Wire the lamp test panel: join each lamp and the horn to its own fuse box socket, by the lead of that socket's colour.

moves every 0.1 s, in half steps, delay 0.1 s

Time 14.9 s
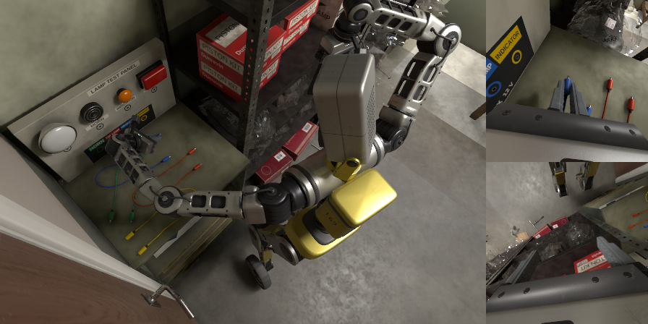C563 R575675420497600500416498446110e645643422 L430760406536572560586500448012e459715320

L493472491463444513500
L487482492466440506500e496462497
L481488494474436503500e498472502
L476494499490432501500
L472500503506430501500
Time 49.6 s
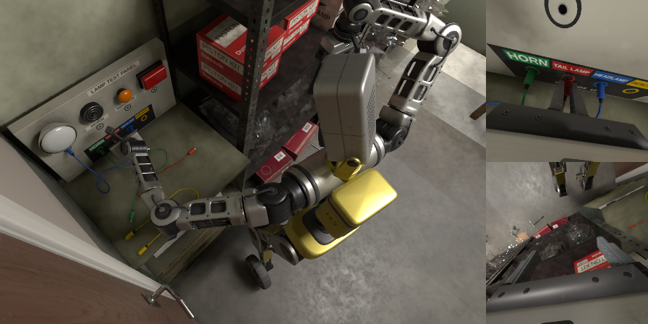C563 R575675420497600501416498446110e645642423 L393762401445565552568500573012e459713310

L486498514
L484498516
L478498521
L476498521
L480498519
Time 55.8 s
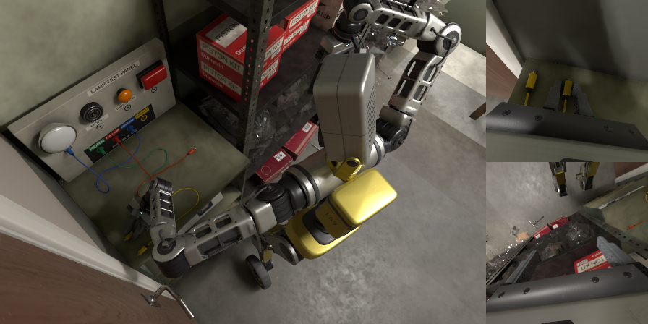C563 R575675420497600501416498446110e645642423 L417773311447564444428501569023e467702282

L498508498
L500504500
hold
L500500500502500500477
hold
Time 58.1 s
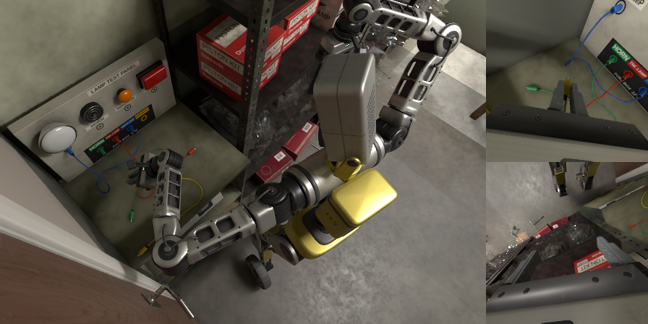C563 R575675420497600501416498446110e645642423 L417746356427568503504500600012e466700283

L511514624502544502500
L511516624500544504500
L513520623500544504500e484524564
L513524621502544502500e488520564
L513526619502540502500e492526565
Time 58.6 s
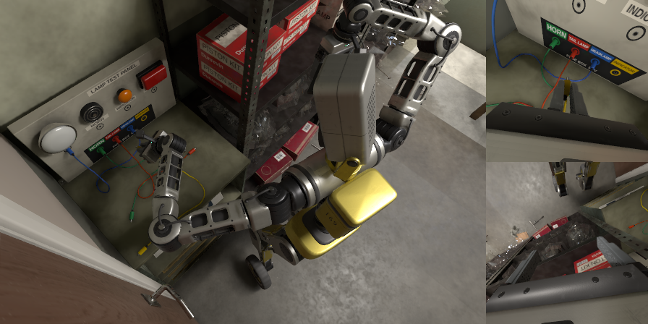C563 R575675420497600501416498446110e645642423 L420750390433567533545501589012e460708300

L510530614502534504500e495528575
L506534600502524504500e499524573
L502534580502514502500
L498530551502506500500
L497526527
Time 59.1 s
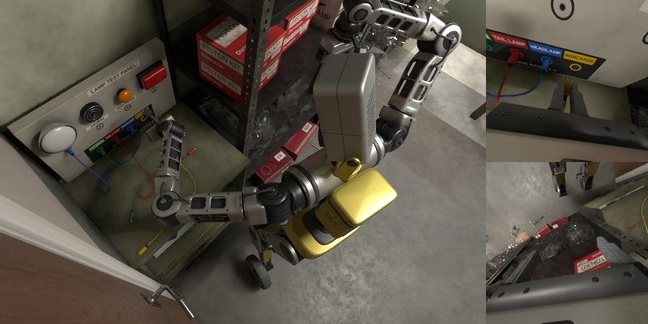C563 R575675420497600501416498446110e645643423 L422758418443565551567501574012e459715319

L497516510
L498506502
hold
hold
hold
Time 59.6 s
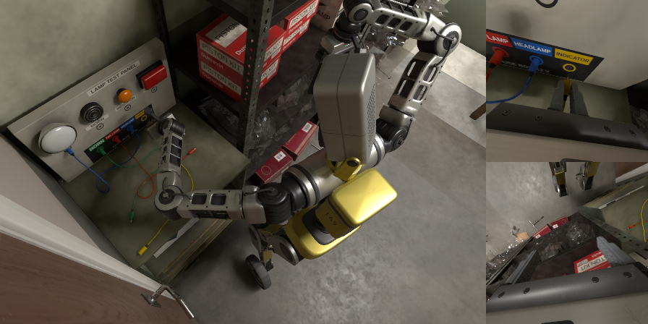C563 R575675420497600501416498446110e645642423 L422762422444564552568500573012e460717322

hold
L491500507
L484500516
L484498518
L488498514
L489498509
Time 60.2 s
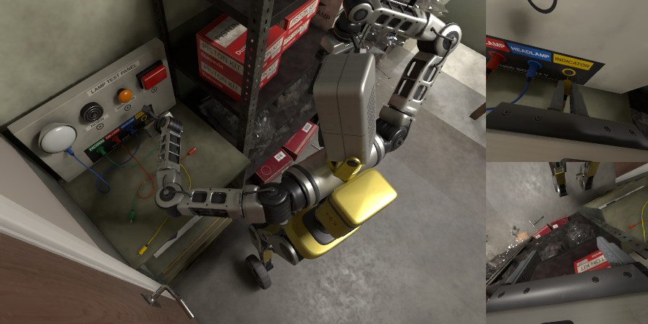C563 R575675420497600501416498446110e645642423 L419762425444565552568500573012e460717325

L489500511
L487500512
L487500512
L485498512
L484498514
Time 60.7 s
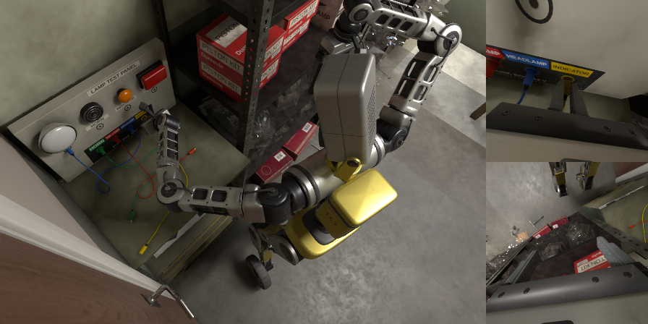C563 R575675420497600501416498446110e645642423 L417762427444565551568500573012e461717328

L482498516
L480498519
hold
L480498519
hold
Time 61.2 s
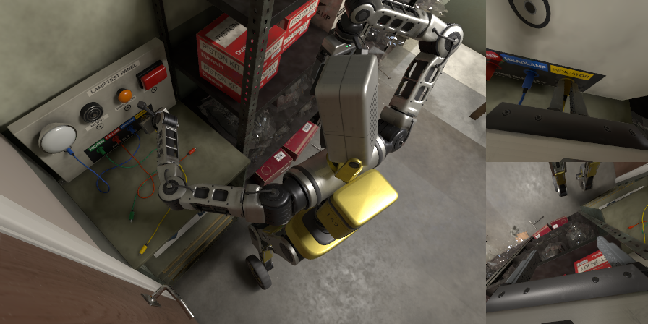C563 R576675419497600501416498446110e645642422 L416762428445567550568500574012e461717331

hold
L487498512
L495498505
L502498500
L506498497
L508496497
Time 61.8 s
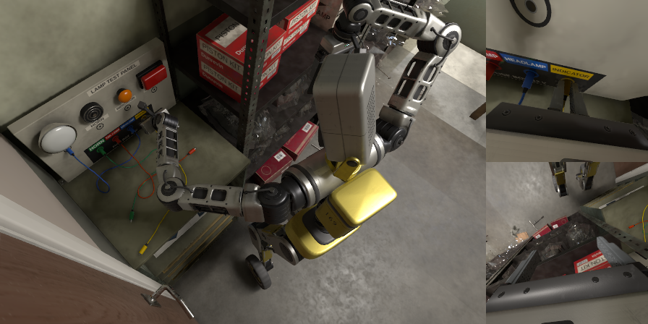C563 R575675420497600500416498446110e645643423 L416762428444565551568500573012e461717329

hold
hold
L502498498500500500500
hold
L502498498
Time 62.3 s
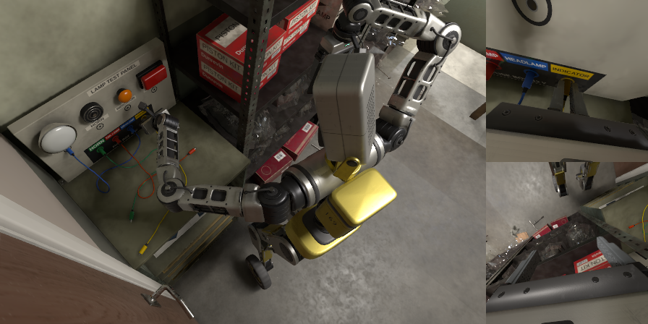C563 R575675420497600500416498446110e645642423 L416762428444564552568500574012e461718329

hold
L500500500
hold
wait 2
L500500500500500500511
hold
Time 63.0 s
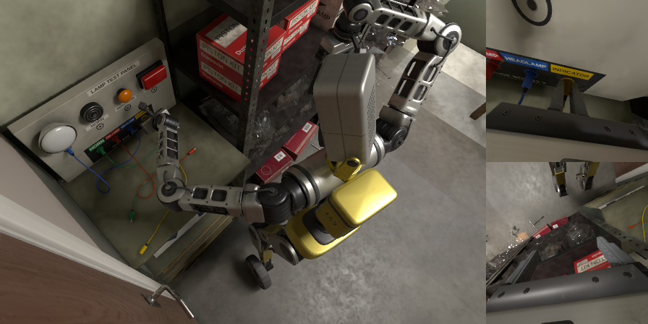C563 R575675420497600501416498446110e645642423 L416762428444565552568500574012e461718329

hold
hold
hold
L507492493
L518478486500502500500
L531464474500506498500
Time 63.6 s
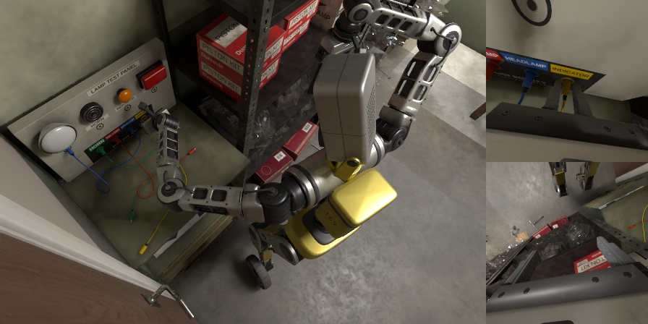C563 R575675420497600500416498446110e645643423 L416762427444565552568500574023e461718328

L546456464497510494509
L554462461489524489500
L556478465480542484500
L555492469476558483500
L553500471476564485500
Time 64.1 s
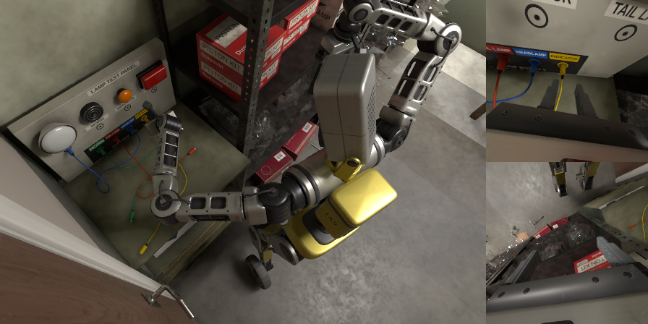C563 R575675420497600500416498446110e645643423 L428753418458572555580500560032e459711316

L553502469480566488500
L552504467483568494500
L552506463492568497500
L552510463500568498500
L552510463510568499500
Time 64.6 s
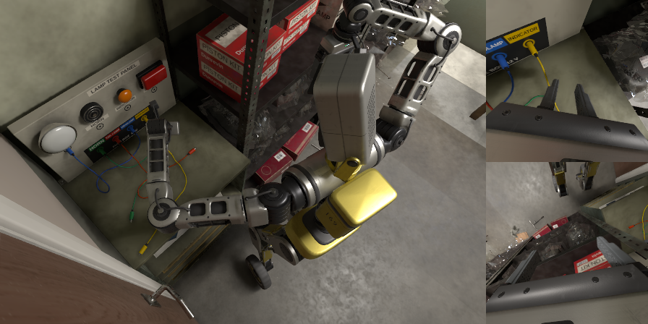C563 R575675420497600500416498446110e645643423 L443753410500584555600499503032e459708309

L552510465518566496500
L550512468521564491500
L546514468525562489500
L542520469525554487500
L537526469521542487500
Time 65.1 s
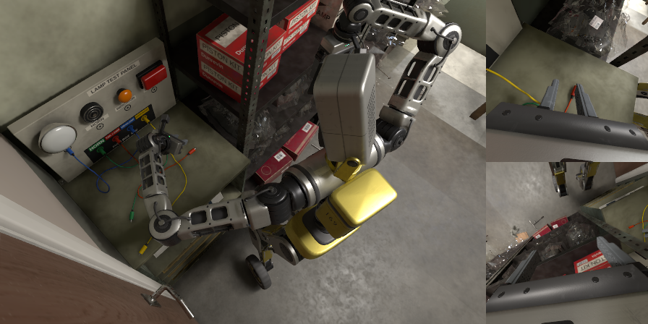C563 R575675420497600500416498446110e645643423 L456756400538573557584499445032e460711301

L528530478513528490500
L515530488
L505522495
hold
hold
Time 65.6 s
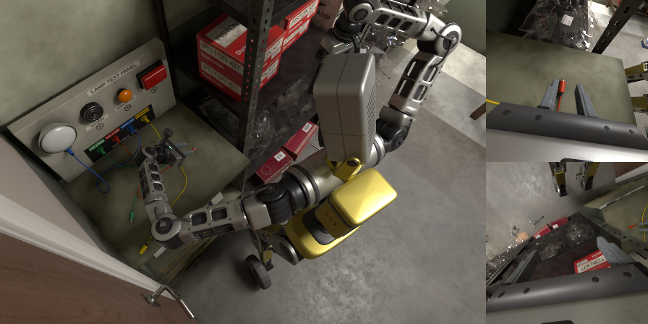C563 R575675420497600501416498446110e645643423 L462763395554564554570500429032e461714301

L502502502500500500491
L503514506
L505526509500498500500
L507534511500496500500
L507536511e499508512
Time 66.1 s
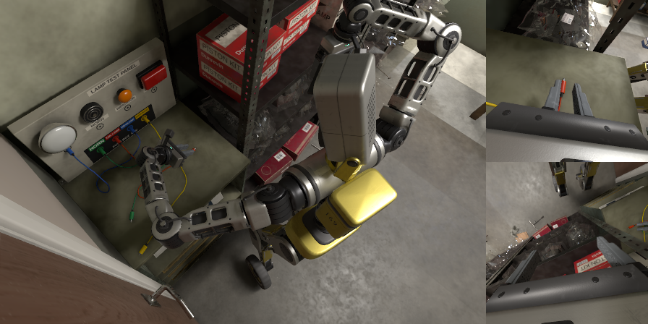C563 R575675420497600501416498446110e645643423 L463766396554564554571500429023e461716302

L505532511500498500500
L505524509
L504516503
L502508502
hold
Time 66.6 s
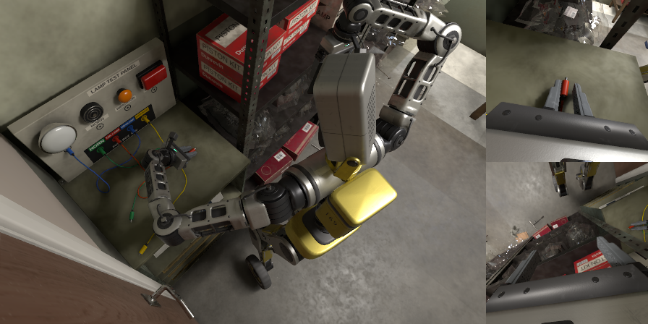C563 R575675420497600501416498446110e645642423 L465774399553564555572500430023e461718304

hold
L500500500500500500477
hold
hold
hold
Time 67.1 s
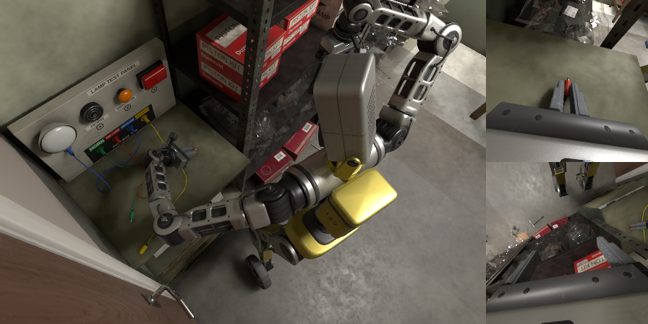C563 R575675420497600501416498446110e645642423 L465774399553564555572500430012e461718305

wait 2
L500484500
L500466500
L498440500498498502500
L496420502494494503500
L491410509487482510500
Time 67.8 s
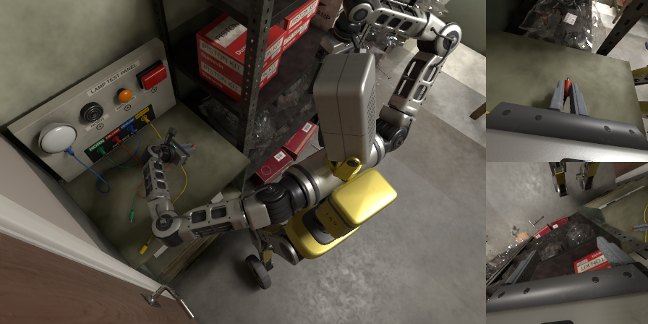C563 R575675420497600501416498446110e645642423 L464765399552565555573500431012e461715303

L485412512480470515500
L482422516476458517500
L480436521472448516500
L477446525469442514500
L475450529473438509500
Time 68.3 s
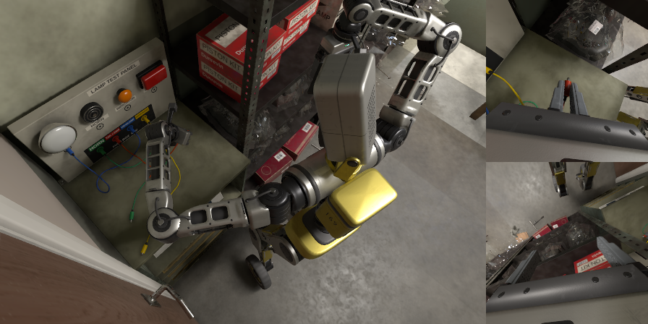C563 R575675420497600501416498446110e645642423 L460744403523582552592499461012e459706302

L474456535480436504500
L471464542488434501500
L468474548502434500500
L468482552514434502500e499488538
L466490553523436507500e501496528
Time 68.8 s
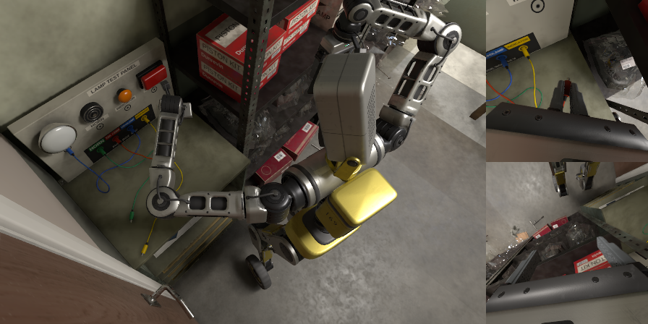C563 R575675420497600501416498446110e645642423 L452734414491588547598500520012e458703317

Re500498500 L464494553530440512500
L462502555532444516500e505516538
Re498506498 L458508555531448520500e506516548
L458508553525460519500
L460510549516472514500
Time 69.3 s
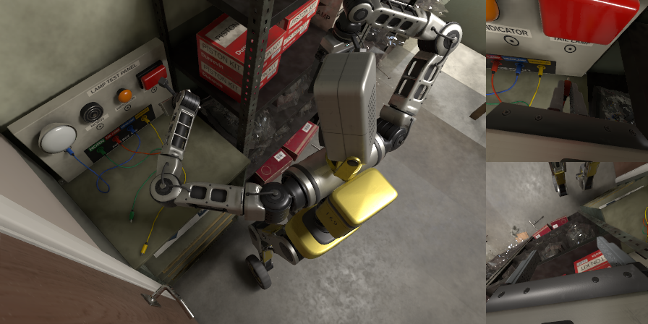C563 R575675420497600501416498446110e646642423 L442734429453570554575500566012e458704327

L466506538509486507500
L477506525
L487502512
L497500504500500502500
hold
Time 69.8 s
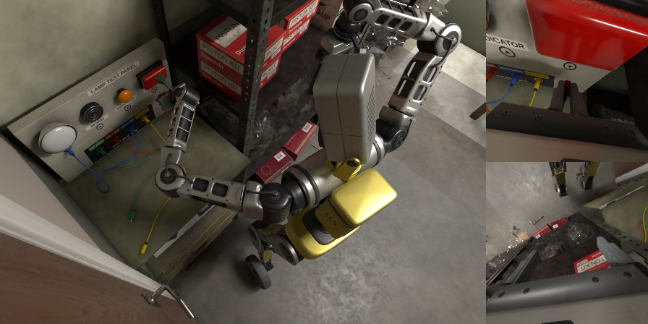C563 R575675420497600501416498446110e645643422 L435735437445564553569499573012e460707336

hold
L491498507
L482494516
L482494516
L488496514
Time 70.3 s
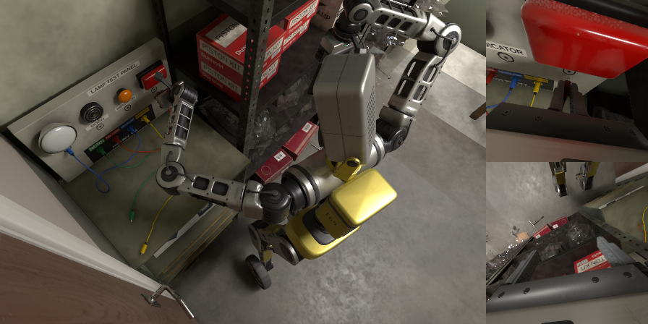C563 R575675420497600501416498446110e645643422 L433735439444564553568500573012e461707338

L487498512
L487500512
L489500511
L489500511
L486498514
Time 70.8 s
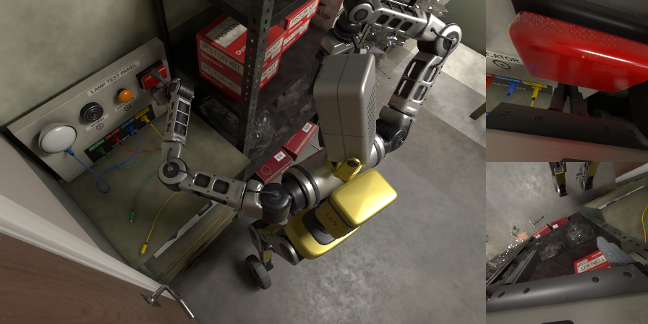C563 R575675420497600501416498446110e645643422 L430735441444565552568500573012e462707341

L484498516
L480498519502500502500
L480498519
L480498519
hold
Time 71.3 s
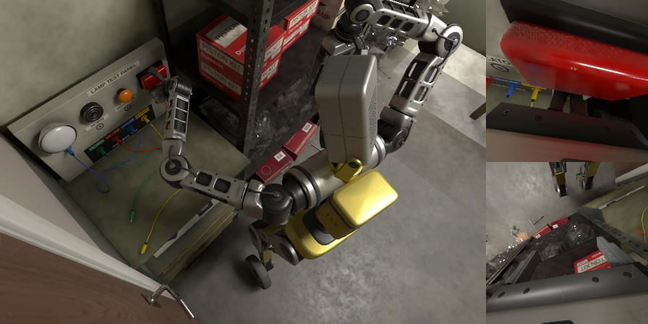C563 R576675419497600501416498446110e645643422 L429735442445566551568500573012e463706343

hold
L489498509
L496498502
L502498500
L505498495
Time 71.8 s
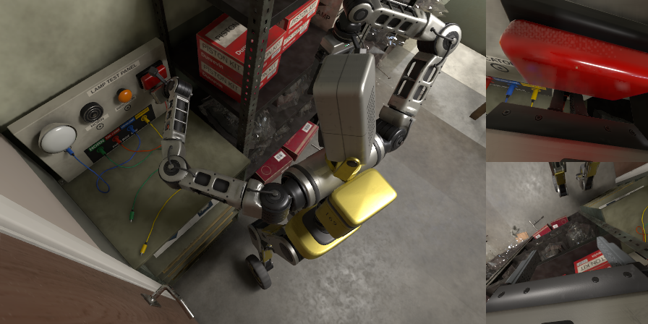C563 R575675420497600501416498446110e645643422 L429735443444565552568500573012e462706342

L507498495
hold
hold
L502498498500500500500
hold
hold
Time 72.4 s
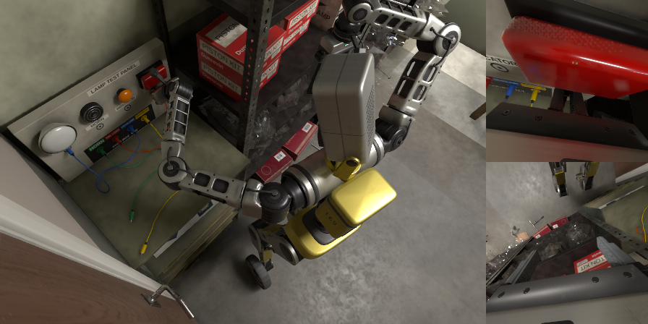C563 R575675420497600500416498446110e645643422 L429735442444564553568500573012e462707341

hold
L500500500
hold
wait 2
L500500498500500500511
hold
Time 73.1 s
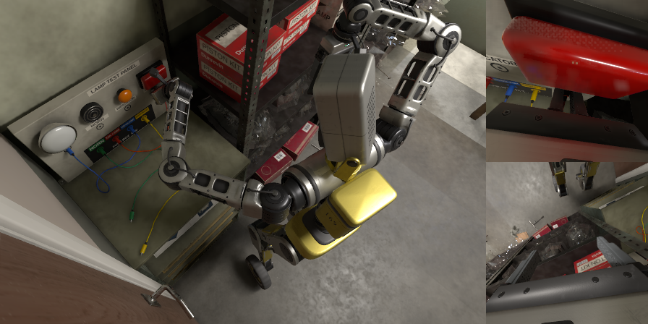C563 R575675420497600501416498446110e645643422 L429735442444564553568500573012e462707342

hold
hold
L502498498
L510486485
L516474466
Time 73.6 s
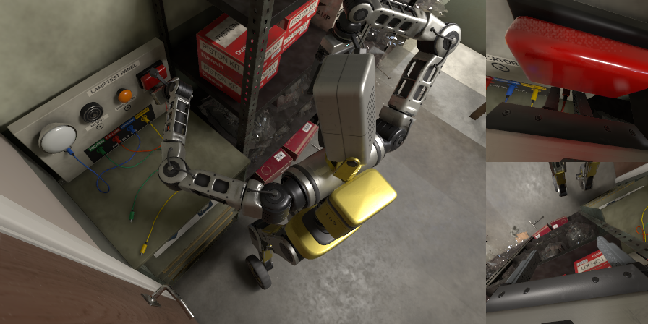C563 R575675420497600500416498446110e645643422 L429734442444564553568500573023e462707341

L509466438498498498500
L495468414498492496509
L479478396495476495500
L470494389493458491500
L469504391490444487500
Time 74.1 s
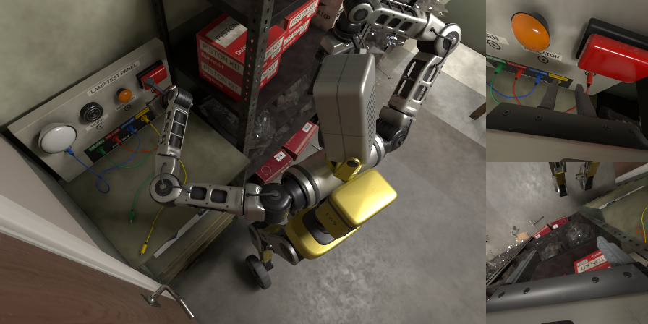C563 R575675420497600500416498446110e645643422 L428727421440567544559500581032e458704327

L469512397492438485500
L472518401494434485500
L474524400496432486500
L476526402499432488500
L478530404499432490500e500502484
